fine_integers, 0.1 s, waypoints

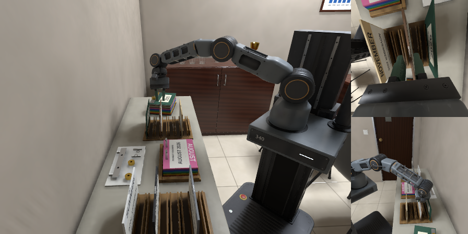R 302 -532 173, 28 32 -91, 75 -66 0, 22. Base. Camera 908 212 569, -61 -64 -46, -72 70 -1
30167,-53172,17312,-26500,-11885,-5868,2191,0,0,0

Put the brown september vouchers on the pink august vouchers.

30175,-53186,15005,-26558,-11980,-5985,2191,0,0,1
